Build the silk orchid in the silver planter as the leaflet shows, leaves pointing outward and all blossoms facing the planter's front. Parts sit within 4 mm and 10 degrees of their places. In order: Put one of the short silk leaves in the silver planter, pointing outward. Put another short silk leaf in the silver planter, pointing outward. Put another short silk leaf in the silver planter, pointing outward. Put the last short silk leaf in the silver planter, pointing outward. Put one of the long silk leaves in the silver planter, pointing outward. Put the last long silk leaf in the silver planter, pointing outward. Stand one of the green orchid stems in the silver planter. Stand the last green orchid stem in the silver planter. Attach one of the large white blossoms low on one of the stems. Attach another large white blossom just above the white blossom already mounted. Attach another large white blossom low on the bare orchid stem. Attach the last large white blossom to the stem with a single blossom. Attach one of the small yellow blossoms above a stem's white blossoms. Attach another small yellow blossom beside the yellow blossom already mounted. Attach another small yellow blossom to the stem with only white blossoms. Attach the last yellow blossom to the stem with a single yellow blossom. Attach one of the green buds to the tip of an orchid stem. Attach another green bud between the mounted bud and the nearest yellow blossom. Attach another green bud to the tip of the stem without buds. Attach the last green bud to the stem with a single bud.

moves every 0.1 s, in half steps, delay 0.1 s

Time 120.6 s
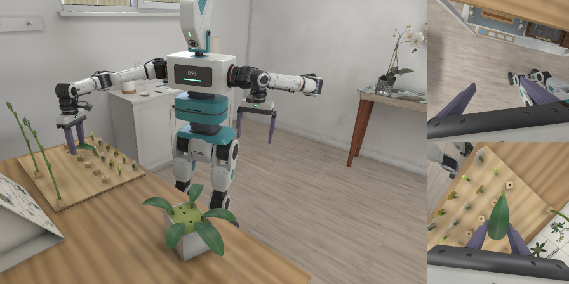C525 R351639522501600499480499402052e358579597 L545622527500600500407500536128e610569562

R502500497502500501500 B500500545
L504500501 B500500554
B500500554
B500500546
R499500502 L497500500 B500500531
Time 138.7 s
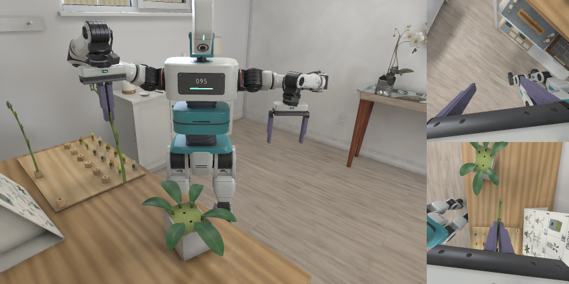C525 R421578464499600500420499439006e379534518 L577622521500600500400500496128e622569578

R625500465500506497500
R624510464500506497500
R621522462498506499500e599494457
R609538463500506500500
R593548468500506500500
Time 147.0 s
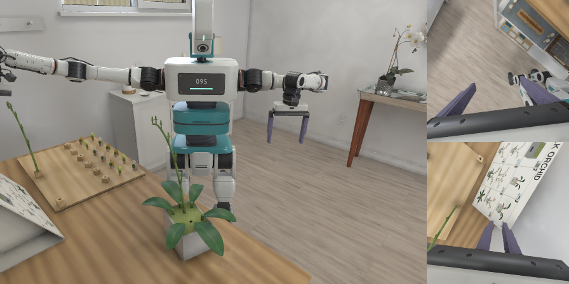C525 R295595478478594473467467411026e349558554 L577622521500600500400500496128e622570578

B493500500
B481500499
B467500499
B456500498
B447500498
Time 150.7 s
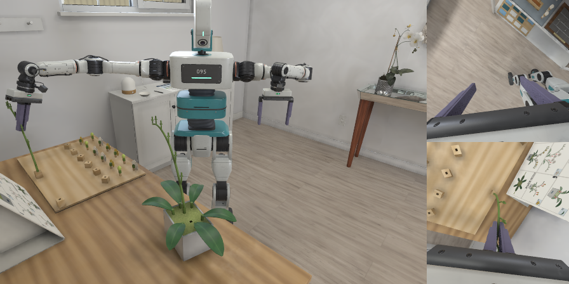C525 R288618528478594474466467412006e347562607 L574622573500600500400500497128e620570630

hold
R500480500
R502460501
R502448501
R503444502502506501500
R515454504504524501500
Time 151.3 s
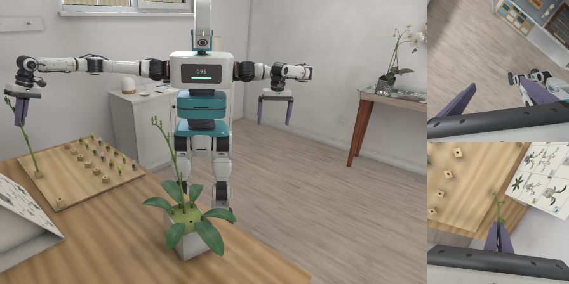C525 R288610529478594474466468412006e348559605 L574622573500600500400500497128e620570630

R530468508507544498500
R541482512510562497500
R549488515512574494500e514474468
R555492514512582491500e521470456
R563494513510584490500e525470451
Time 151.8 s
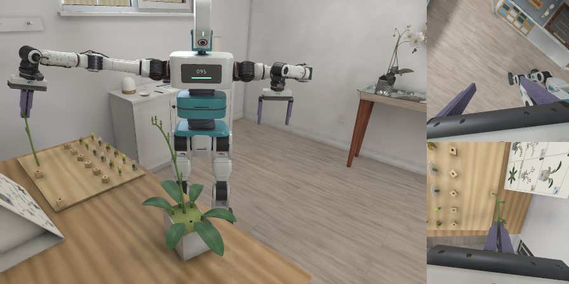C525 R298603532472596495425475439006e351554599 L574622573500600500400500497128e620570630

R570498511510584490500e528478451
R572496508509584489500e529486446
R573496503505584486500
R574498499503584487500
R576498493501584486500
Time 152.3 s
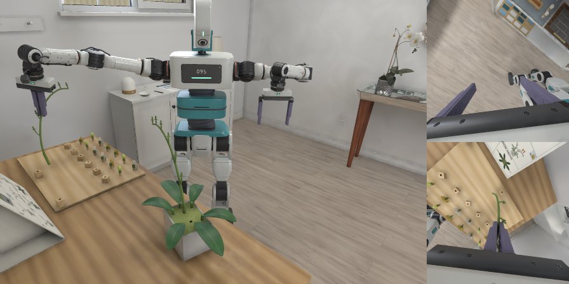C525 R318602534490598519401487511006e358550587 L574622573500600500400500497128e620570630

R575496487498584486500
R572496482497582488500
R568496477495582486500
R565494472493584487500
R561492466490586490500
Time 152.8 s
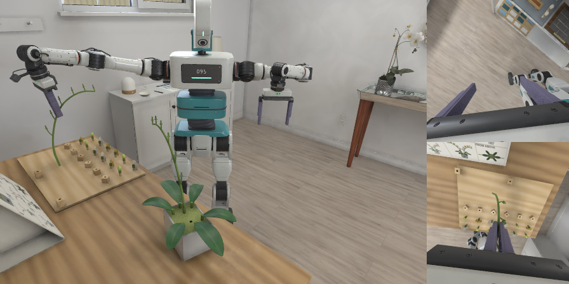C525 R337601529517598514438499578006e357552587 L574622573500600500400500497128e620570630

R556490463489584491500
R553490457489582491500
R549488449488572493500e484504533
R547488448489560494500
R540488455494538498500
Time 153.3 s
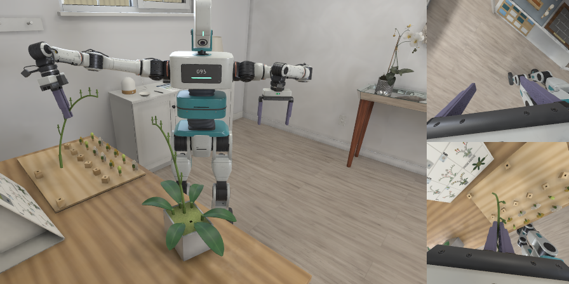C525 R352598518524596488506511599006e352554597 L574622573500600500400500497128e620569630

R528490464496518499500
R514496478498508499500
R504500495
hold
hold
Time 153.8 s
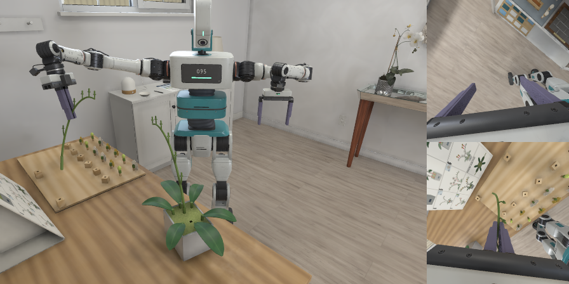C525 R357597512523596483521513597006e353553595 L574622573500600500400500497128e620570630

B501500501
B506500507
B515500518
B525501531
R503502492502498501500 L502502497 B535501543
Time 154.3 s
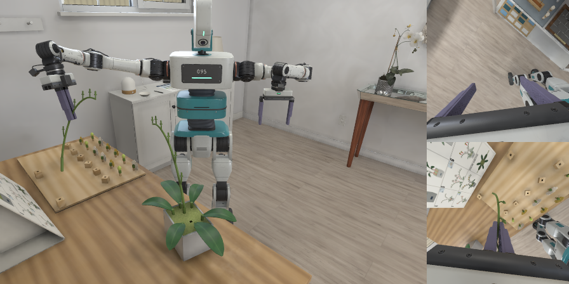C525 R362596503524596483517513598006e355553582 L576622573500600500400500493128e621570631

B544502553
B551503561
B555504568
R504500498 L502502501 B558504573
B560504575
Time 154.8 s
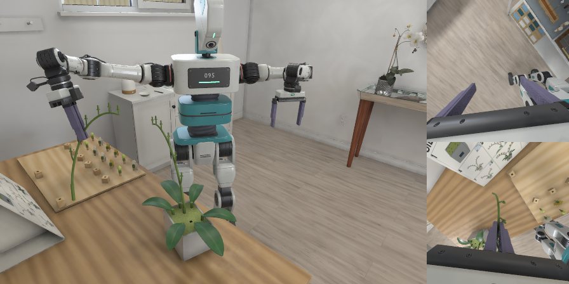C525 R400597453527596490494512599006e378552525 L593622569500600500404500471128e623570638

B561504575
B559504572
B554504567
B548503561
B542502552
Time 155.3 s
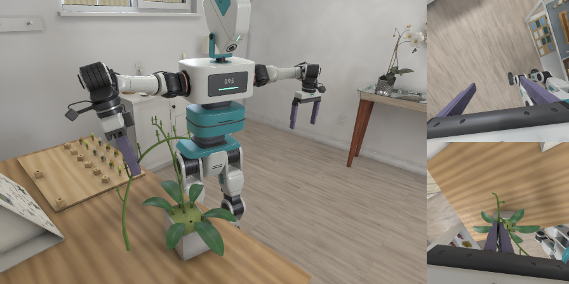C525 R460597406528596498467512594006e417552471 L613622570500600500416500446128e624570644

R496498502 B533501541
L498498499 B524501529
R495498504 B513500517
R495498504 L498498499
hold
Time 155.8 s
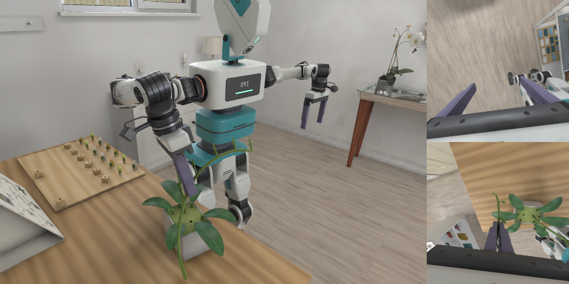C525 R489597392528596501456512589006e434553455 L622622573500600500423500437128e624570646

hold
hold
hold
hold
hold
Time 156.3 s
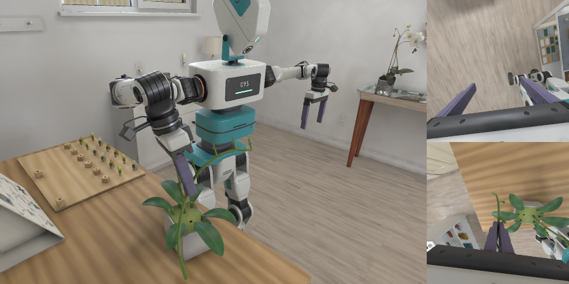C525 R487597392529596501456513589006e433553455 L622622572500600500423500437128e624569646

R514496508502504501500
R532490517503510502500
R542486530510526507500
R545486543517542511500
R539488551520550510500
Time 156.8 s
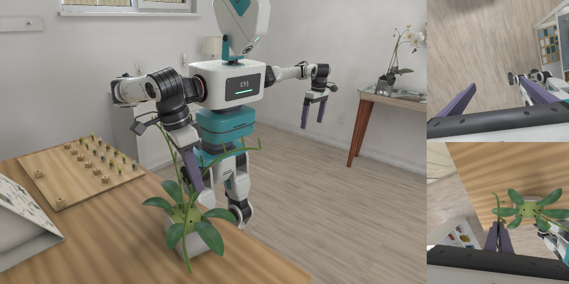C525 R494594397525597502470506595006e436550454 L622622572500600500423500437128e624569646

R530490553524554508500
R514492551525558507500
R503494542528560504500
R489496527529558502500
R481498511527556498500
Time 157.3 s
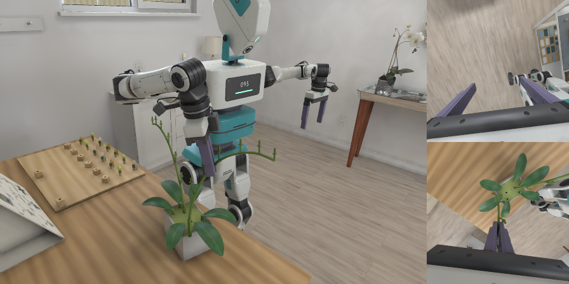C525 R499592410522597512522483596006e436550454 L622622573500600500423500437128e624569646

R480502500521546499500
R484504495515534497500e489502504
R490508493510520497500e494498505
R495508494504510498500e496502502
R498506496
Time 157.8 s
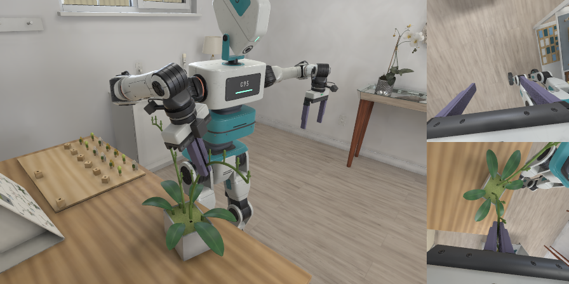C525 R495593410529594519551468580006e433551455 L622622573500600500423500437128e624570646

hold
R500500500499500502500
hold
R500500500500500500500
hold
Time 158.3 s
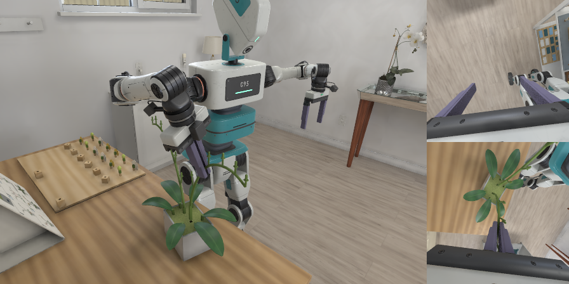C525 R495594409528594518552469579006e433551455 L622622572500600500423500437128e624569646

hold
R499500502
hold
hold
hold
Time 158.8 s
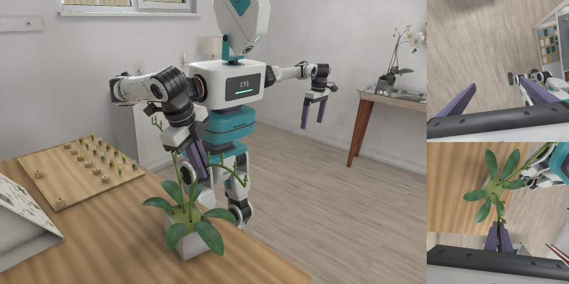C525 R495594409529594518552469579006e433551455 L622622572500600500423500437128e624569646

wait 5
R498502499
R500506497500502500500
R501510498
R501512498
R500510500
R500508500
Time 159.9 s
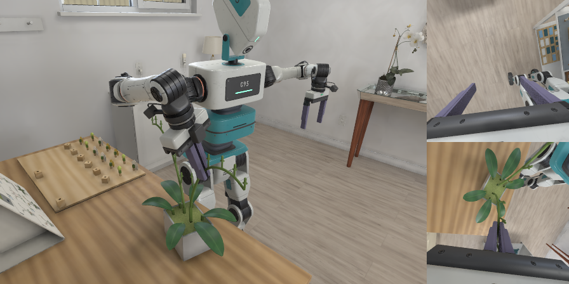C525 R495596409529594518553469579006e433552455 L622622572500600500423500437128e624569646

R500508500
R500510500
R500510500
R500510500
R500512500
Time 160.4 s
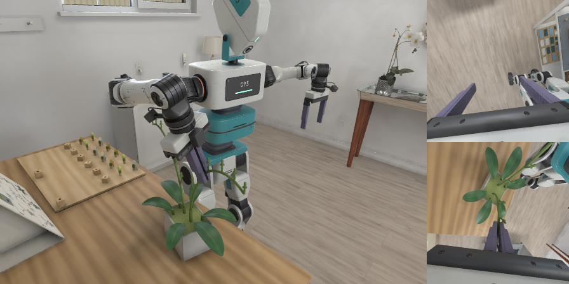C525 R495598409529594518553468579006e432553456 L622622572500600500423500437128e624569646

R500512500
R500512500
R500512500
R500512500
R500510500
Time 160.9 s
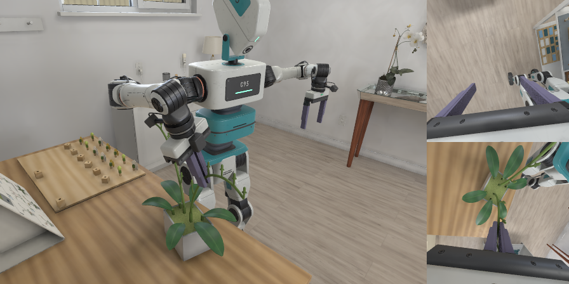C525 R495602409529594518553469579006e431554456 L622622572500600500423500437128e624569646

R500510500
R500512500
R501510498
hold
R500500500
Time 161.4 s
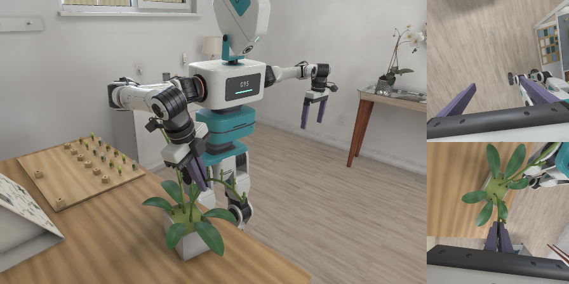C525 R495605409529594518553468579006e431555456 L622622572500600500423500437128e624569646

hold
hold
R498500499500500500514
hold
R500500500
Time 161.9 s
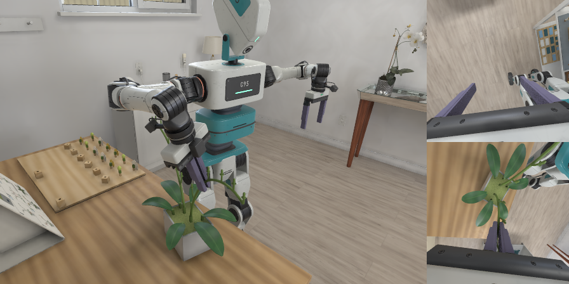C525 R495605409529594518553468579006e431555456 L622622572500600500423500437128e624569646

hold
hold
hold
R498496499
R494480495
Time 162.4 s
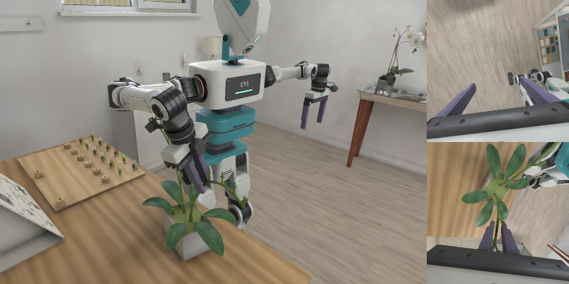C525 R495604409529594518553469579020e431555456 L622622572500600500423500437128e624569646

R489464491
R486458492
R483466492502494501500
R475488490500482503500
R467512490498466503508
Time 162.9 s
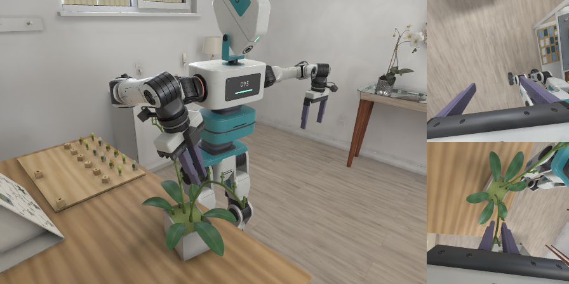C525 R490596407527594520548469582020e434552455 L622622573500600500423500437128e624569646

R457534487495450506500
R451544485494438508500
R445550483492428507500
R441552482491420505500
R441548482489418504500e501502498
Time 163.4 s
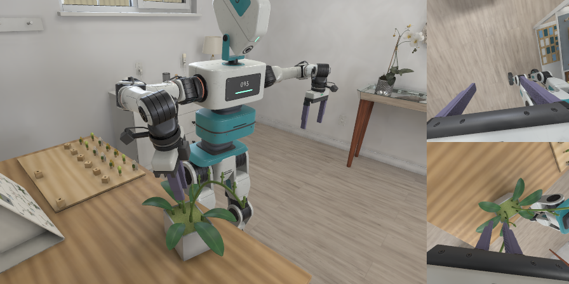C525 R476608402508596525494475597028e438554452 L622622572500600500423500437128e624569646

R446542481489422504500
R453536482490430503500
R458534483493444500500
R464530485496464499500
R473522489497480500500
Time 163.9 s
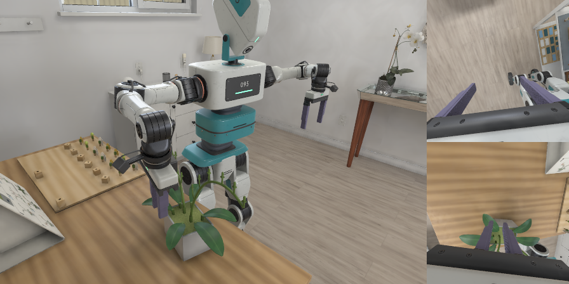C525 R464618398494598518442482579028e436556453 L622622572500600500423500437128e624570646

R486510495497492500500
hold
hold
R500500500
B501500500
B511500502
